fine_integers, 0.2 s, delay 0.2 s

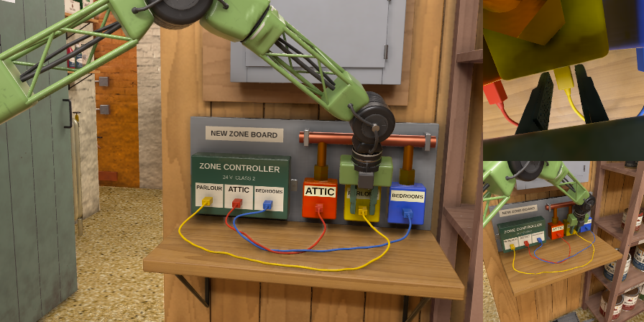R 1076 144 56, 13 31 -94, 93 -37 0, 32. Base. Camera 595 -895 365, 18 97 -17, 98 -18 1
107606,14431,5567,-24130,-16421,-4217,3179,0,0,0

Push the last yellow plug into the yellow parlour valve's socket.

106957,12591,7746,-24124,-16411,-4222,3179,0,-2,-3
